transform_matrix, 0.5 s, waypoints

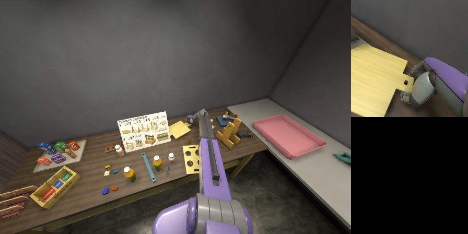R 800 -239 28, -8 33 -94, 97 22 -1, 20, tips 15 18 122, 19 73 123, 7 32 75, -8 29 68, -16 31 58. Base. Camera 36 144 897, 70 -23 -67, -31 -95 0
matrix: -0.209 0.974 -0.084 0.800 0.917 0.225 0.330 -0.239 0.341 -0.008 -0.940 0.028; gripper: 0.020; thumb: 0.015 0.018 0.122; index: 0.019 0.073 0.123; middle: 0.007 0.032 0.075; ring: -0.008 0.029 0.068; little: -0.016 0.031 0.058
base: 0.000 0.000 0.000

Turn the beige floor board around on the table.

matrix: -0.090 0.995 -0.036 0.799 0.934 0.097 0.344 -0.298 0.346 -0.002 -0.938 0.029; gripper: 0.005; thumb: 0.021 0.051 0.111; index: 0.020 0.038 0.112; middle: 0.007 0.033 0.070; ring: -0.008 0.029 0.064
